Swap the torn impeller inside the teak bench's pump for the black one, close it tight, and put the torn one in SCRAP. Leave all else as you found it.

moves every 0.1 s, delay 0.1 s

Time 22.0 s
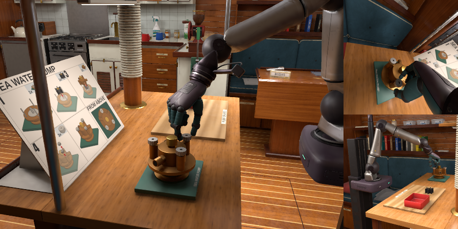C521 R510580423502600500410501457017t515524624i515570625m506543574r490540566l479539559e610491457

R502498500500542501500e519499470
R502498500501543501500
R501498500501544501500
R501498500501546501500
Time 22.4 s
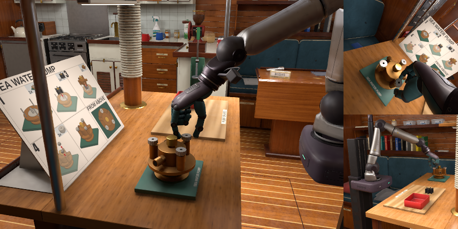C521 R510580423501600499400501500017t515524624i515570625m506543574r490540566l479539559e615491447

R500498501501550501500
R500498500501558501500
R500499500502566500500
R501500500502571500500
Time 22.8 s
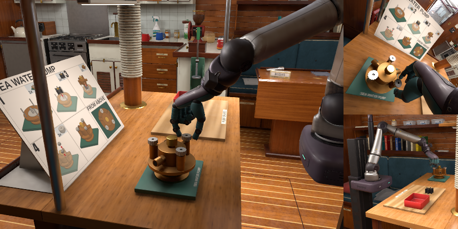C521 R510580423501600498421501561017t515524624i515570625m506543574r490540566l479539559e614497430

R501501500501573500500
R502502499501573500500
R502503499501565500500t500510500i500491500
R502502500501544499500t500512500i500488500
